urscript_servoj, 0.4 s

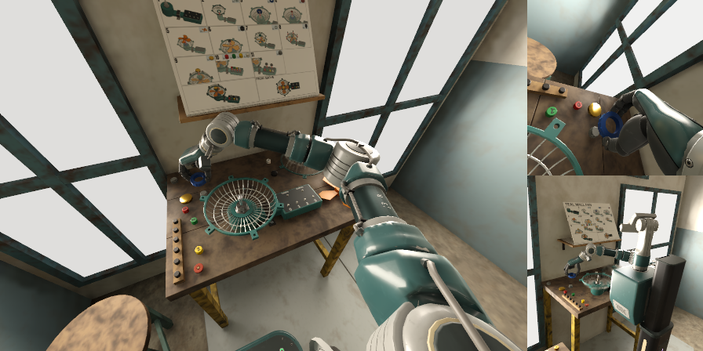R joints 81 33 -77 90 83 -56 -7, 564 24 108, 15 4 -99, 47 88 10, 45, tips 15 15 125, 23 76 126, 6 75 125, -10 42 57, -22 41 52. Torso joints 562. Base. Head -21 43. Camera 71 -32 498, 71 -26 -66, -36 -93 -2
servoj([1.4191, 0.5723, -1.3504, 1.5765, 1.4506, -0.9784, -0.1210])
rq_move(136)
set_thumb([0.015, 0.015, 0.125])
set_index([0.023, 0.076, 0.126])
set_middle([0.006, 0.075, 0.125])
set_ring([-0.010, 0.042, 0.057])
set_little([-0.022, 0.041, 0.052])
set_torso([0.562])
set_base([0.000, 0.000, 0.0000])
set_head([-0.3638, 0.7587])

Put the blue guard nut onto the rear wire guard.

servoj([1.4825, 0.6285, -1.2600, 1.5751, 1.8911, -1.2861, -0.7346])
rq_move(175)
set_thumb([0.017, 0.037, 0.120])
set_index([0.022, 0.064, 0.123])
set_middle([0.006, 0.063, 0.122])
set_ring([-0.011, 0.042, 0.057])
set_little([-0.021, 0.042, 0.051])
set_torso([0.559])
